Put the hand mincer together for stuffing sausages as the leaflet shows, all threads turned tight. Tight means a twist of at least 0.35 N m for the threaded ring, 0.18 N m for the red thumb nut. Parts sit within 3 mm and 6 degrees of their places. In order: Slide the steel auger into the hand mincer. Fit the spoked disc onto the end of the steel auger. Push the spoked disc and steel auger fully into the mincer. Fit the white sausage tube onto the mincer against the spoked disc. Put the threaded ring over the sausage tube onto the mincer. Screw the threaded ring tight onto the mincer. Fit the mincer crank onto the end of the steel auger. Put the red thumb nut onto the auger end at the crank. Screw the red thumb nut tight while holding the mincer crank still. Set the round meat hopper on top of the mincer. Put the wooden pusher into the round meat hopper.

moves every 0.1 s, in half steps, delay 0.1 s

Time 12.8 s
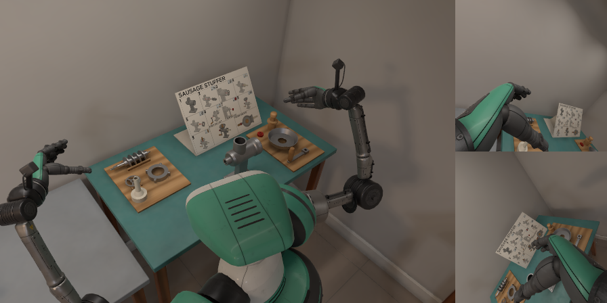C542 R557657494407532517528534590096t515491624i521602625m504603625r488603622l472602604e620710435 L402661416559535573572518433096t515512623i521394624m504394625r487393622l472396602e422724336

R449510538507472520500t500512500i500488500m500488500r500488500
R439514540509470520500t500504501i500499500m500499500r500495500l501495502
R433520540511470520500t501519501i500490501m500495500r500496500l501495502
R423526542512468516500t500503500i500497500
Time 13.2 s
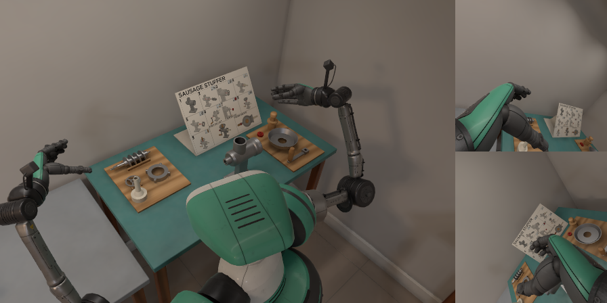C542 R544659501402518496502531595074t515504625i521592626m504594625r488592622l473594607e617715440 L402661416559535573572518433096t515512623i521394624m504394625r487393622l472396602e422724336

R413532543512468514500t500514499i500492500m500495500
R407540541514472510500t499493499i500503499r500499500
R407544537516476506500t500494499i500502499
R405546533518478499500e475496539
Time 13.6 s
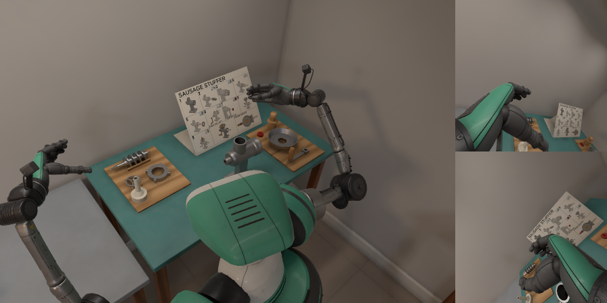C542 R524667509404512476478520595067t515507625i521589625m504589625r488590622l473592608e613716447 L402662416559535573572518433096t515512623i521394624m504394625r487393622l472396602e422724336

R405550529518480497500e473496539
R407552527518484495500t500499500
R407552525520486493500
R407556523520486491500
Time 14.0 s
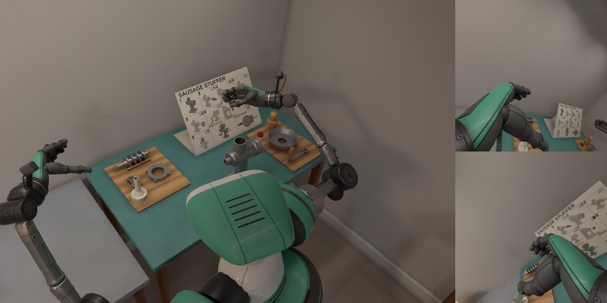C542 R504678515409519465465508594070t515504624i521589625m504589625r488590622l473592608e607713456 L402661416559535573572518433096t515512623i521394624m504394625r487393622l472396602e422724335

R407556521520486491500
R407556523522488491500
R407554523522488489500
R409554521520488489500
